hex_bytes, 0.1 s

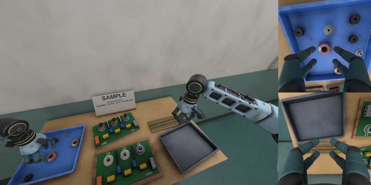R 231 412 325, 0 100 0, -96 0 -28, 24, tips 19 -20 131, 19 20 131, -19 20 131, -19 -21 131. L -473 526 204, 0 100 0, -12 0 99, 42, tips 19 29 131, 19 -29 131, -19 -29 131, -19 29 131. Base. Camera 588, 0 58 81, 100 0 0

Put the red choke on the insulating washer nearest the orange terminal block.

800800800800800800C848008008008008008008008008008008008008028008378008008009F9800800800800800800800800800800800800800800800
